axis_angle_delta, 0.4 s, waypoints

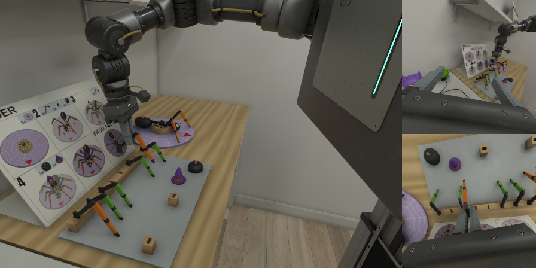R 556 -245 150, -16 1 -99, 9 100 0, 5. L 545 294 306, 51 -85 -15, -86 -51 -4, 110. Base. Camera 316 362 485, 5 -90 -44, -100 -8 5

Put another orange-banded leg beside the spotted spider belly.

right position: 0.3 -10.7 0.1; rotation: -0.17 -0.32 0.93 28.5; gripper: 0.0
left position: 0.1 -0.1 0.0; rotation: 0.92 0.32 0.24 0.1
base: 0.0 0.0 0.0
